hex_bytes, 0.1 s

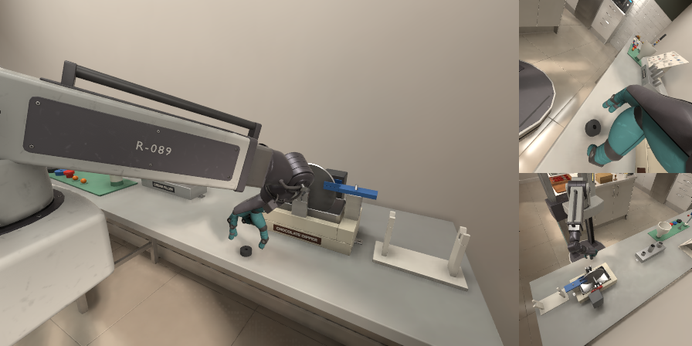R -21 367 560, 0 100 1, -87 0 48, 72, tips 15 4 122, 24 91 123, 7 91 123, -9 31 78, -18 32 70. Base. Camera 416, 1 31 95, 100 -3 0

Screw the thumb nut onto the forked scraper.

80680083B80D8027FE59480082E8008007D68018007D2800800800800800800800800800800
